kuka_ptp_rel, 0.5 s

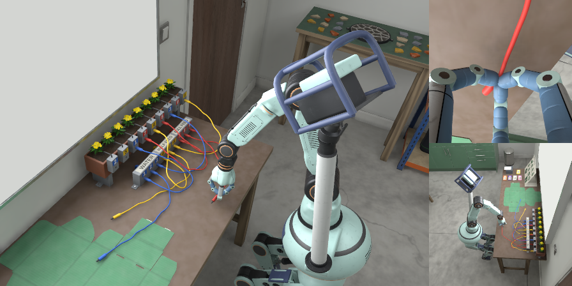R joints -12 6 133 5 28 -162, 311 87 35, 1 8 -100, -98 20 0, 0, tips 0 -11 132, 3 3 133, -7 4 132. Torso joints 137. Base. Camera -55 1090 1228, 29 -70 -65, -89 -44 8

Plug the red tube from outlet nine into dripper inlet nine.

PTP_REL {A1 11.80, A2 -6.28, A3 -5.81, A4 4.88, A5 11.08, A6 0.63}
GRIP(18.3)
SET_thumb({thumb_x 0.0, thumb_y 3.3, thumb_z -3.5})
SET_index({index_x -3.0, index_y -2.3, index_z -5.0})
SET_middle({middle_x 3.1, middle_y -1.4, middle_z -4.5})
